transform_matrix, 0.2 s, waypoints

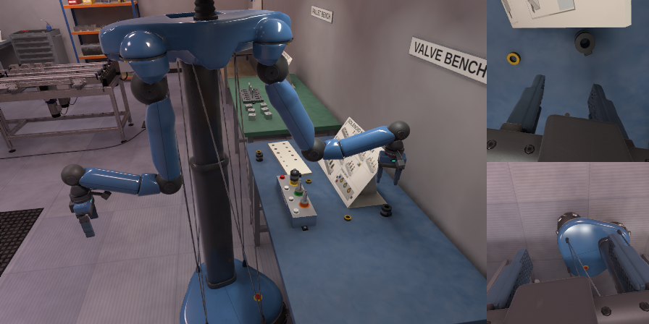R 43 -513 152, 0 0 -100, -99 12 0, 94. L 315 626 195, 0 0 -100, 63 78 0, 55. Base. Camera 1111 -304 959, -80 31 -52, 38 93 -3
right matrix: -0.119 -0.993 -0.002 0.043 -0.993 0.119 0.002 -0.513 -0.001 0.003 -1.000 0.152; gripper: 0.094
left matrix: -0.778 0.628 0.002 0.315 0.628 0.778 -0.004 0.626 -0.004 -0.002 -1.000 0.195; gripper: 0.055
base: 0.000 0.000 0.000

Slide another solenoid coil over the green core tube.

right matrix: -0.119 -0.993 -0.003 0.043 -0.993 0.119 0.001 -0.513 -0.001 0.003 -1.000 0.152
left matrix: -0.941 0.338 0.003 0.316 0.338 0.941 -0.003 0.653 -0.004 -0.002 -1.000 0.198
